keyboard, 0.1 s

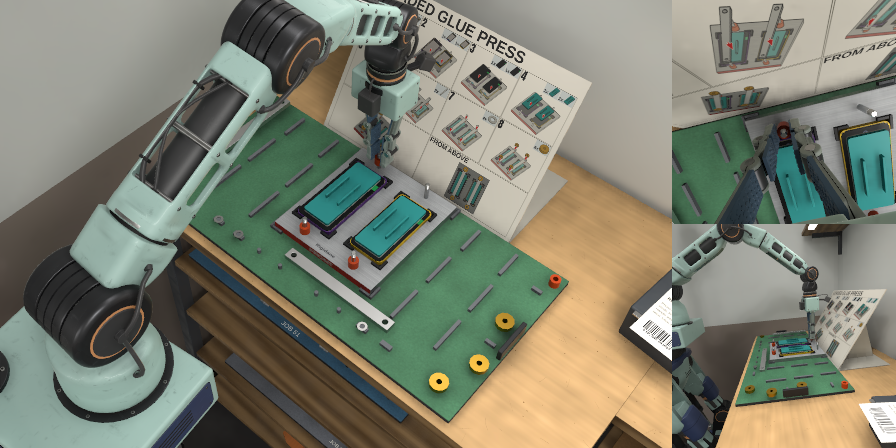R 88 1070 1017, 0 100 1, 76 0 -65, 17. Base. Camera 1137, 1 78 62, 100 -1 0

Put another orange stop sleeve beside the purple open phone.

> f3 x6
